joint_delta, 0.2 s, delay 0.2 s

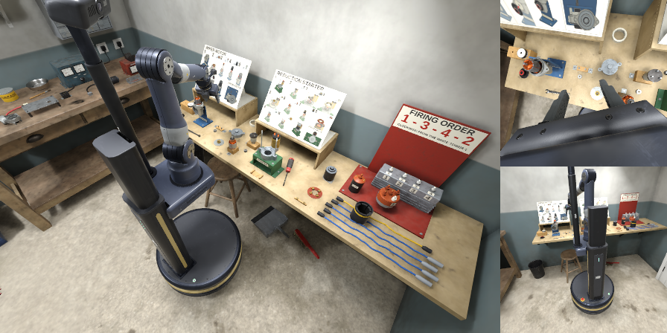R joints -24 6 106 1 41 -3, 432 172 1101, 41 20 -89, 44 -90 0, 61. Torso joints 536. Base. Camera -322 -719 1771, 53 44 -73, 63 -77 0

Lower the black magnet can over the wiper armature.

R681490507546532388501 B500500500
